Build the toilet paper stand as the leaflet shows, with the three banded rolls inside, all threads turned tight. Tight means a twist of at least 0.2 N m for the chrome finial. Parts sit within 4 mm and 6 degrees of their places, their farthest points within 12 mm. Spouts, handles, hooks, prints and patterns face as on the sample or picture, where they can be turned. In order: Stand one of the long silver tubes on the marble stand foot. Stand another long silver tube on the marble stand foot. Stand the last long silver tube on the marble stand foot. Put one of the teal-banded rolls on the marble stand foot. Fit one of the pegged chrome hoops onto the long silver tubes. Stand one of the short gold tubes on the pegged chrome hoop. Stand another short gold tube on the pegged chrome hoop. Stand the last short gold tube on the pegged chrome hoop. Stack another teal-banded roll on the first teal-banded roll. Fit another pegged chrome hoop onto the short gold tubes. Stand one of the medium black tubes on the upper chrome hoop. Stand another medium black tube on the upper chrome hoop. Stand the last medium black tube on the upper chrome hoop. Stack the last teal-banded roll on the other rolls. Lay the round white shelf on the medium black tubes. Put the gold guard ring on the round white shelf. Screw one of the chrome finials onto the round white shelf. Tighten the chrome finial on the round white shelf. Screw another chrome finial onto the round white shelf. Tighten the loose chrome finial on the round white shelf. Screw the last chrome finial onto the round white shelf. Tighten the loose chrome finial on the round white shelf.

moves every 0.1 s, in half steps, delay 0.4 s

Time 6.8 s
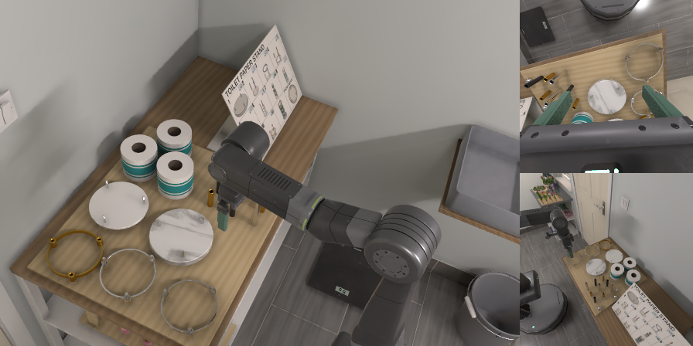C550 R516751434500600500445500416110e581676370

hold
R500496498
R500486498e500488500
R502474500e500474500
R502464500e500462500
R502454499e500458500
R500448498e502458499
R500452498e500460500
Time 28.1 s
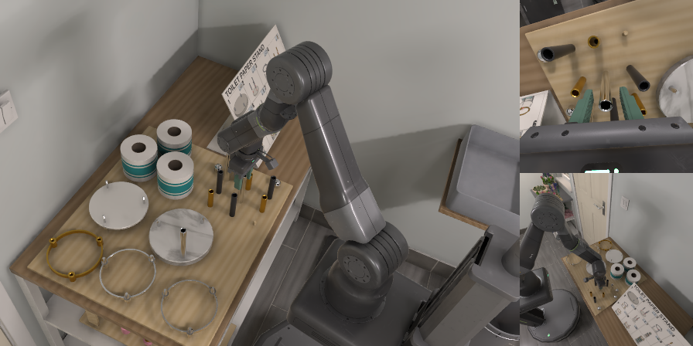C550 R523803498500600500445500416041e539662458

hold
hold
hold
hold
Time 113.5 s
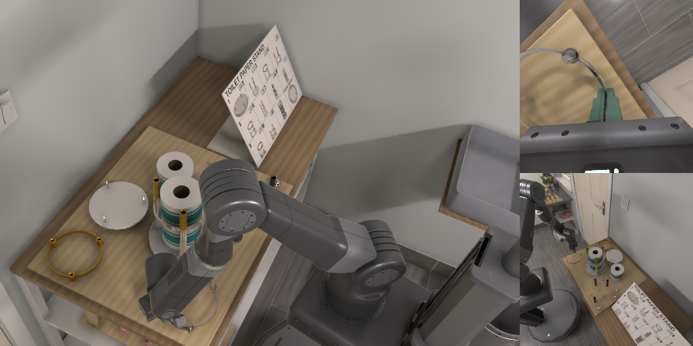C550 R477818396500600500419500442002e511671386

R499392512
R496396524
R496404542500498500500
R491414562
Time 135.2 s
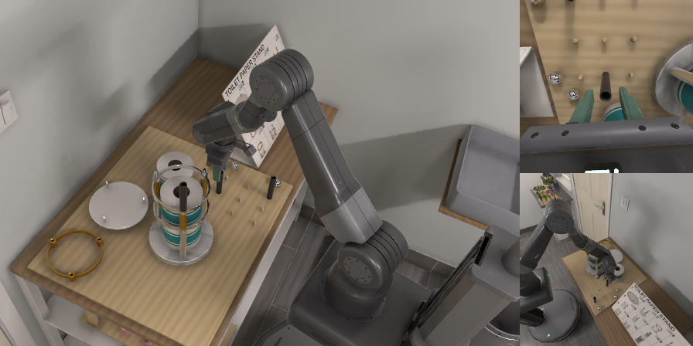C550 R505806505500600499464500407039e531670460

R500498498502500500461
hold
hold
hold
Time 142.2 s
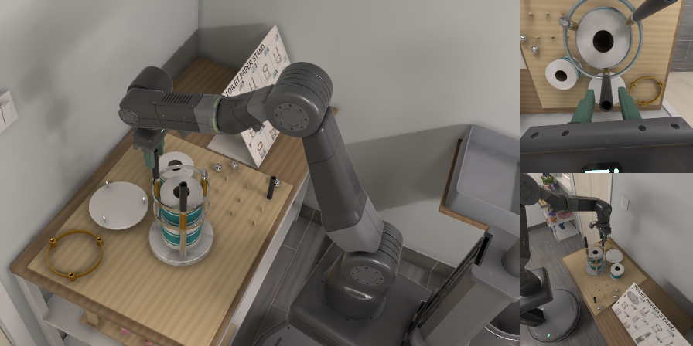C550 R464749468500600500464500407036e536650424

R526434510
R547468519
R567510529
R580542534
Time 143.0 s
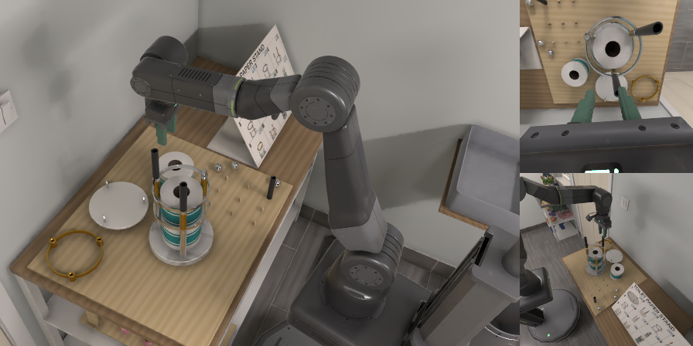C550 R473732472499600500464500407036e547644423

R584560535
R582560534500500498503
R582562534
R582562534
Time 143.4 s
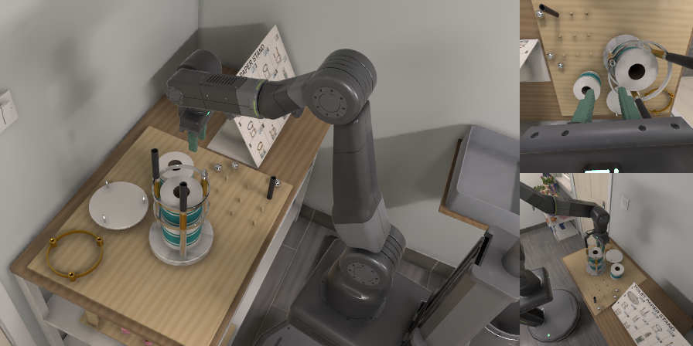C550 R491745480499600500464500407036e553642426

R583562532
R583562532
R582560534
R582560534
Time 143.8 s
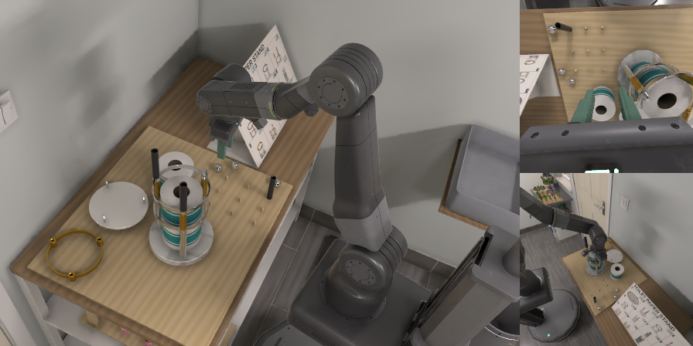C550 R509759488500600500464500407036e555643432

R582562534
R575564530
R564568526
R545564517
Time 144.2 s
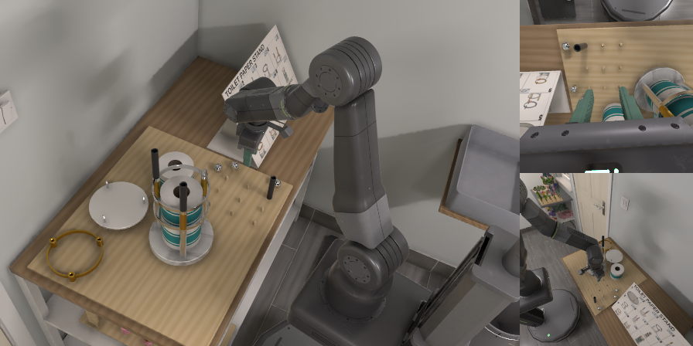C550 R525771494500600500464500407039e556645441

R523550508
R506530499
hold
R500500498
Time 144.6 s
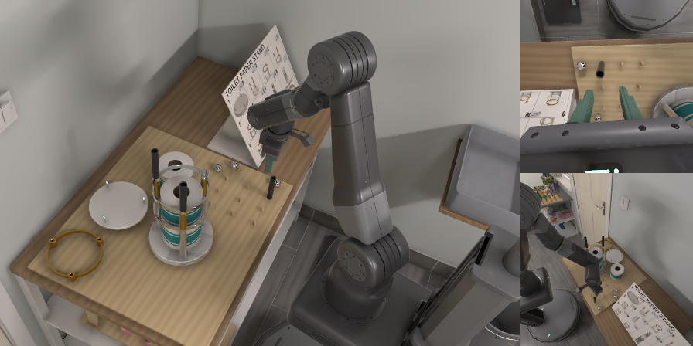C550 R544788502500600499464499407039e557651454

hold
hold
hold
hold
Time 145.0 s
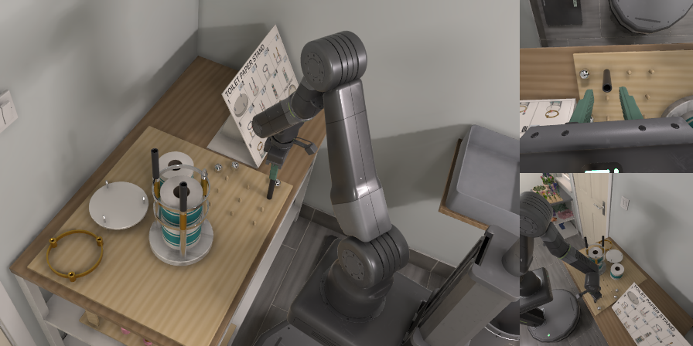C550 R547796504500600500464500407039e555655460

R497498495
hold
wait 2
R499514498
R499534498
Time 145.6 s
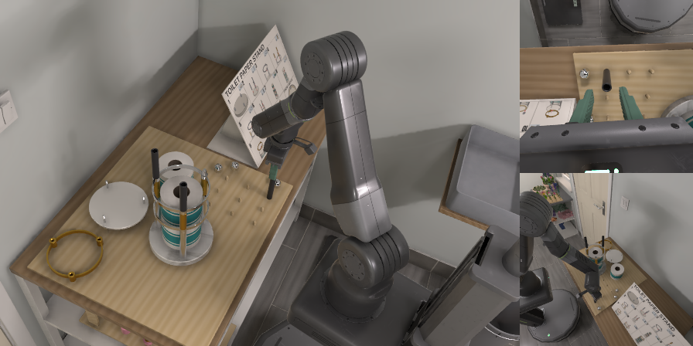C550 R546795503500600500464500407039e555655460

R499552498
R499558498
R499548498
R500534498
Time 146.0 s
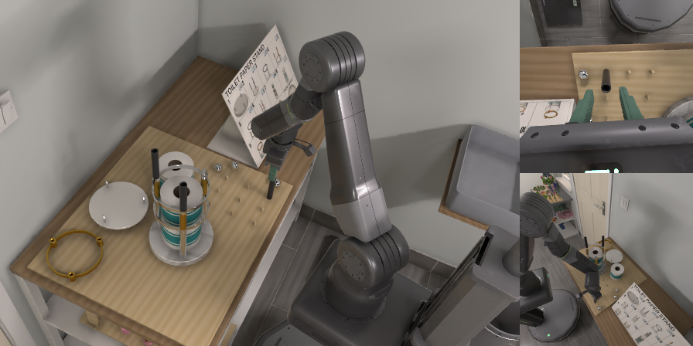C550 R546797503500600500464500407039e554656461

R503516497
hold
R500498498
R500498498500500500461
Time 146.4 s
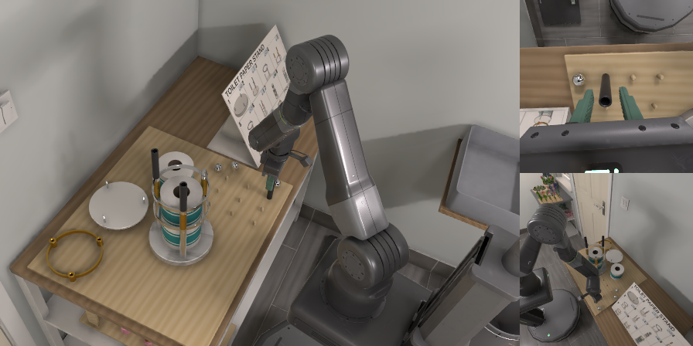C550 R545808503500600500464500407039e549664468

hold
R500498498
hold
hold
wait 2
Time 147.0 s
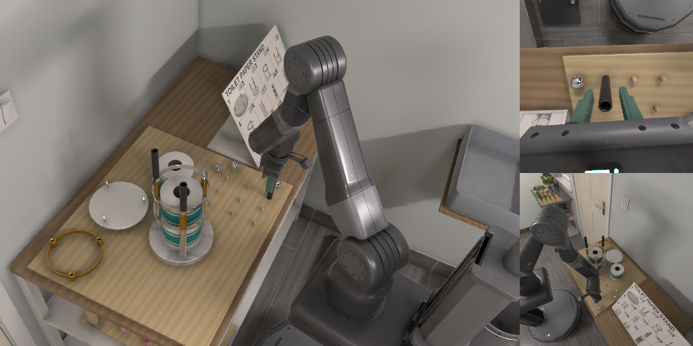C550 R546810503500600500464500407039e549666469

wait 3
R500482498
R499462496
R494440492
R484426488
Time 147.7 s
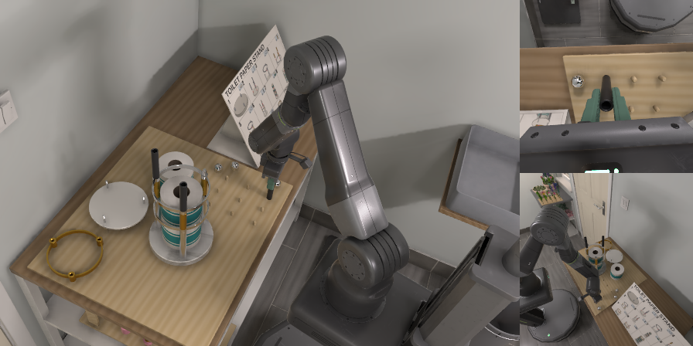C550 R546810503500600500464500407017e549666469

R466416477
R452414468
R443414462
R443414462
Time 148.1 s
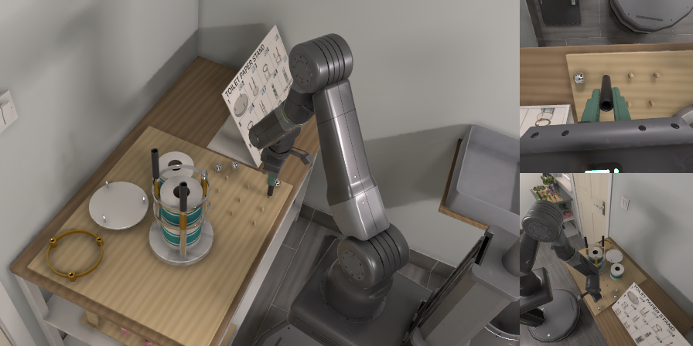C550 R545803503500600500464500407017e551660464

R443414464
R443414464
R443416464
R443416464
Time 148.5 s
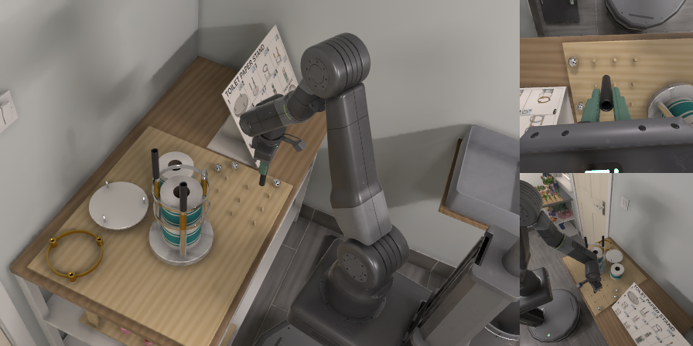C550 R535785497500600500464500407017e554649448

R443416464
R443414464
R443414464
R443416464
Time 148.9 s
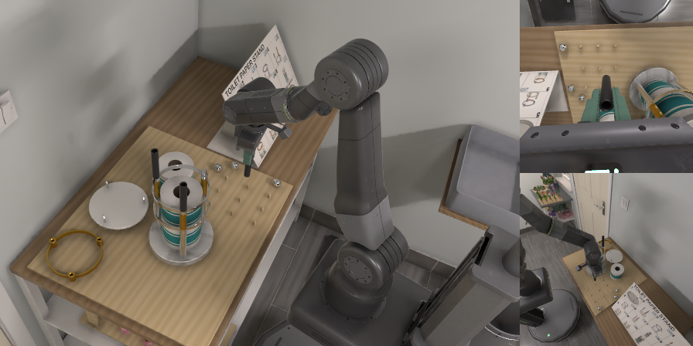C550 R522766489500600500464500407017e559642434

R445420464
R449424465
R456444471
R466470477
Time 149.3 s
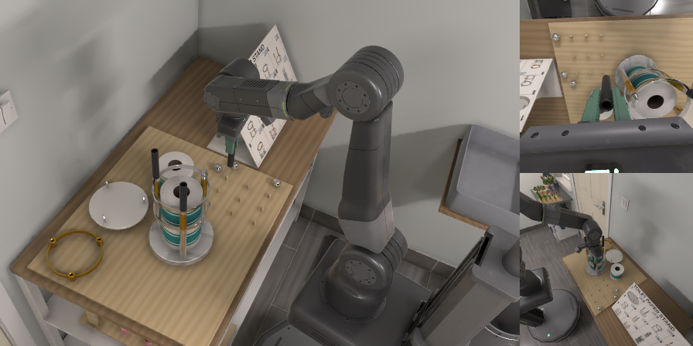C550 R511749482500600500464500407017e563638424

R480502487
R491522494
R499520498
R502506500
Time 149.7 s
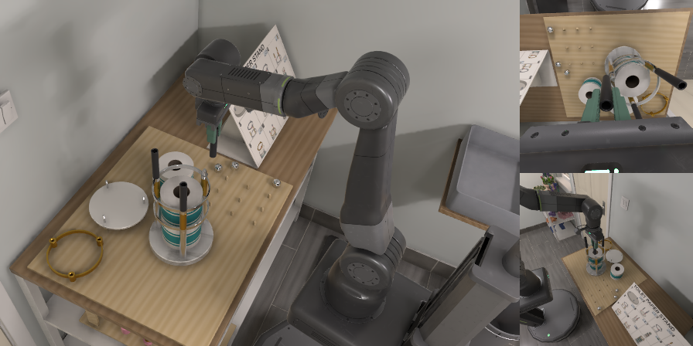C550 R498731474500600500464500407017e564637419

hold
hold
hold
hold
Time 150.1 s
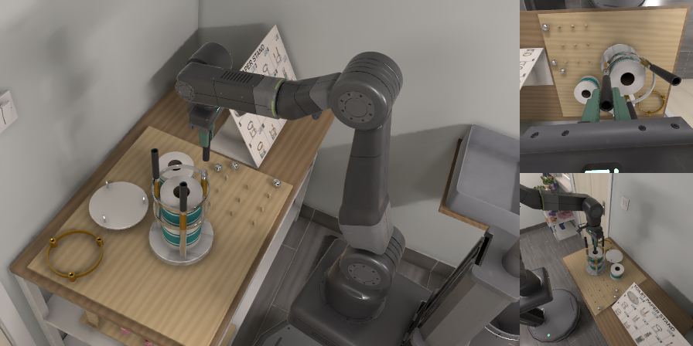C550 R495734472500600500464500407017e561638420

hold
R504500499
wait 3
R500512500
R500526500
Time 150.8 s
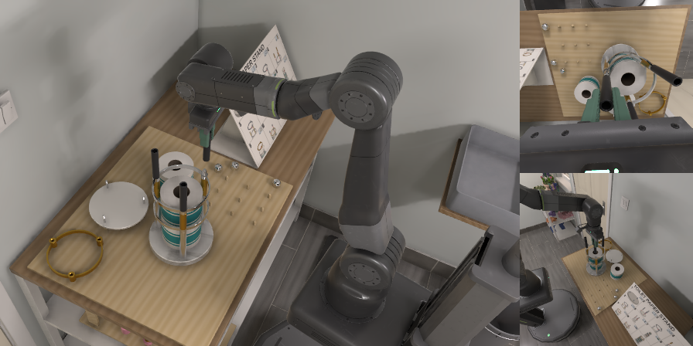C550 R495734473500600500464500407017e561638420

R500538500
R498544500
R500540498
R502528499
R502522499
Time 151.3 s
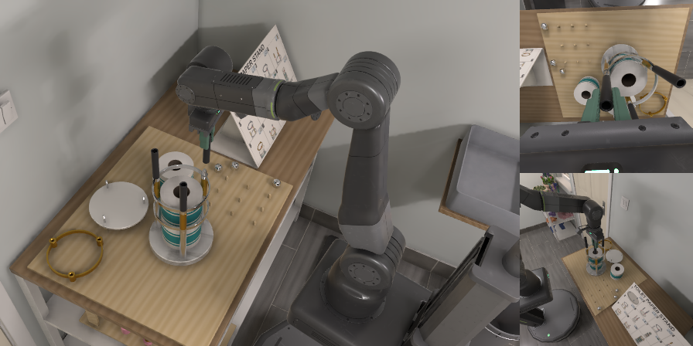C550 R495737473500600500464500407017e560638420

R502522499
R502524499
R502526499
R502518500
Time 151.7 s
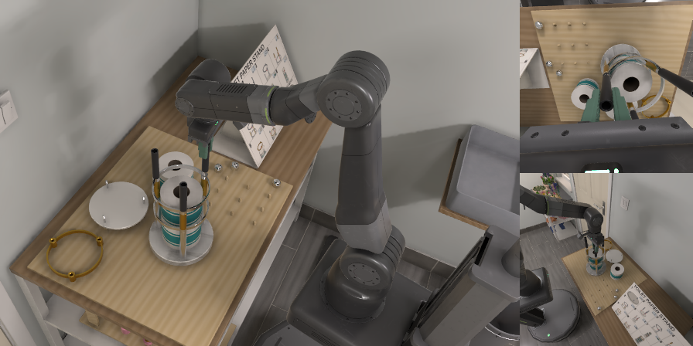C550 R495745473500600500464500407017e557640422

hold
R502502499
R502496499
hold
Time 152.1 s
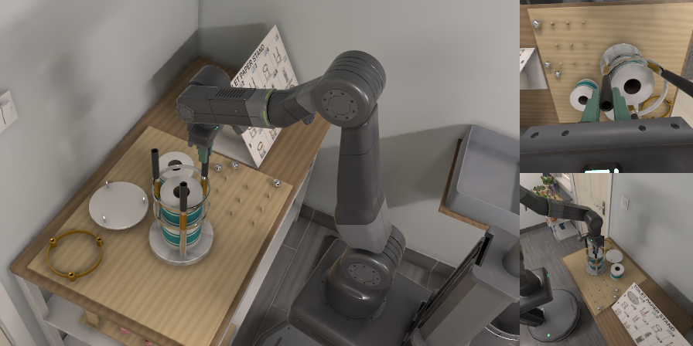C550 R495749473500600500464500407017e555641423

hold
hold
hold
R502496499500500500519
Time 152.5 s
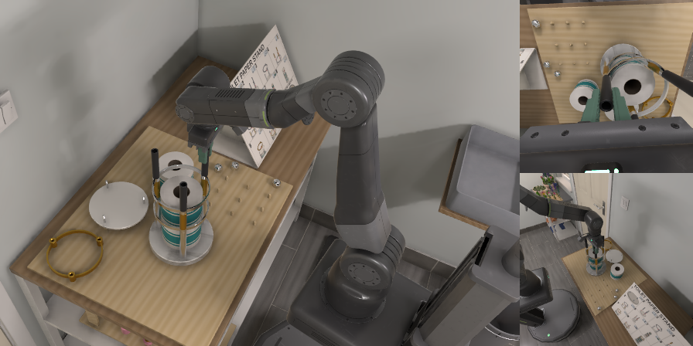C550 R495749473500600500464500407017e555641423

hold
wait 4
R502490500
R502474500
R502450499
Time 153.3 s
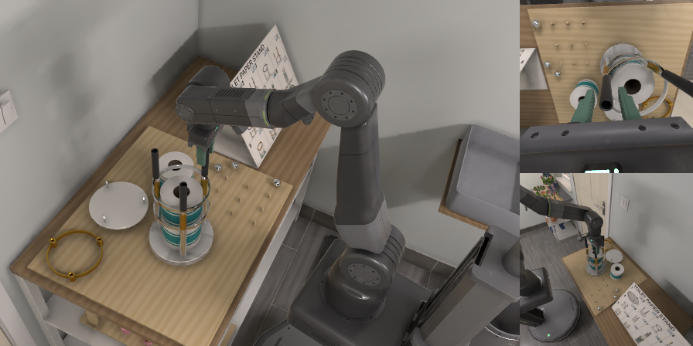C550 R495749473500600500464500407036e555640423

R502428499
R501420504
R497424514
R489454528500500500503
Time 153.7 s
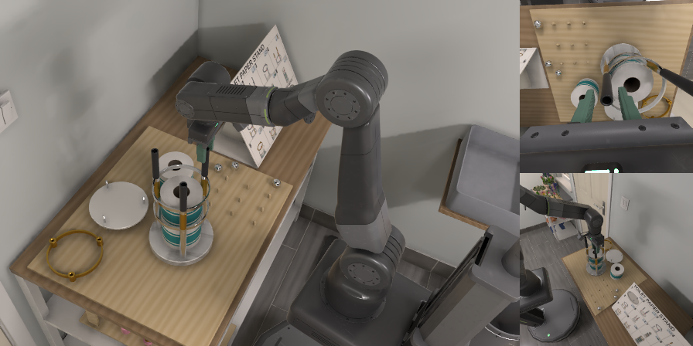C550 R495746473500600500464500407036e556640422

R481498545
R474540556500498500505
R473568561
R475580562500498500500
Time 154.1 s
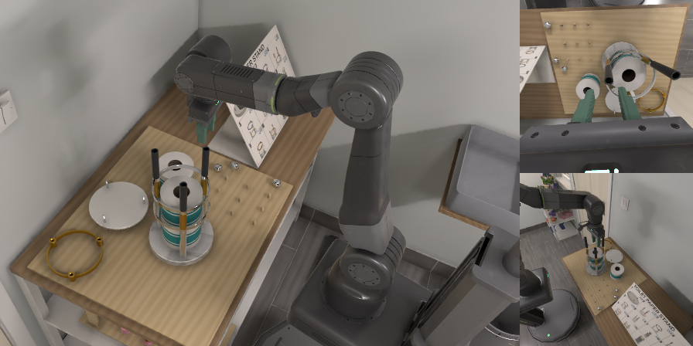C550 R494730474500600500464500407036e561638420

R473582561
R473584561502498500504
R475582562
R475582560502498500500
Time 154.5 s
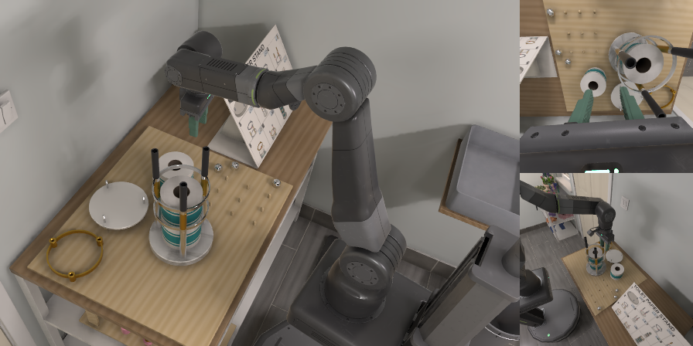C550 R488739488500600500465500406041e552643428

R475582560
R474584557500496502504
R477586554
R481588543
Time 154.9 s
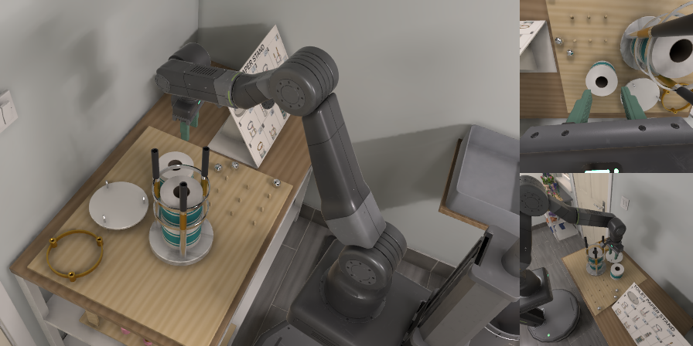C550 R482757502500600500467500406045e539653440

R489590530502500500500
R494578517
R499556506
R500530500
